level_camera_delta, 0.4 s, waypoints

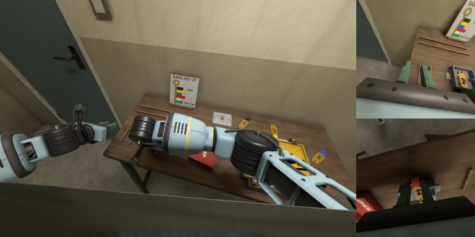R -91 544 304, 7 97 24, -96 1 27, 25. L -290 473 379, 21 60 77, 97 1 -26, 26. Base. Camera 1421, 0 75 66, 100 0 0

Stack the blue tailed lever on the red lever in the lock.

R539461503494483502511 L500500500
